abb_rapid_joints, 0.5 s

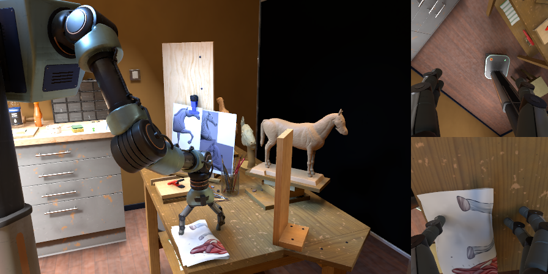R joints -24 35 96 32 -69 53, 288 -424 794, 3 -3 -100, 65 -76 4, 117, tips 0 -70 142, 12 75 142, -12 52 147. L joints 14 125 138 -55 75 -52, 313 327 1297, 0 0 -100, 0 -100 0, 126, tips 0 75 145, 12 -74 147, -12 -74 147. Torso joints 859. Camera -561 -846 1353, 87 42 -25, 43 -90 -1
T_ROB_R: MoveAbsJ [-23.8,34.6,95.7,31.6,-69.4,53.2], vmax, fine, tool0;
T_ROB_R: g_MoveTo 116.9;
T_ROB_R: Set_thumb [0.0,-70.1,142.4];
T_ROB_R: Set_index [11.5,75.3,141.8];
T_ROB_R: Set_middle [-11.5,52.4,146.6];
T_ROB_L: MoveAbsJ [13.7,125.2,137.5,-55.1,75.4,-51.5], vmax, fine, tool0;
T_ROB_L: g_MoveTo 126.1;
T_ROB_L: Set_thumb [0.0,75.2,145.4];
T_ROB_L: Set_index [11.5,-74.1,146.5];
T_ROB_L: Set_middle [-11.5,-74.1,146.5];
Set_torso [859.4];

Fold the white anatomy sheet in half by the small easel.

T_ROB_R: MoveAbsJ [-24.0,33.9,95.4,30.2,-68.6,53.3], vmax, fine, tool0;
T_ROB_R: g_MoveTo 89.7;
T_ROB_R: Set_thumb [0.0,-51.7,145.9];
T_ROB_R: Set_index [11.5,61.5,146.7];
T_ROB_R: Set_middle [-11.5,48.9,146.5];
T_ROB_L: MoveAbsJ [13.1,127.0,137.4,-54.1,74.0,-52.3], vmax, fine, tool0;
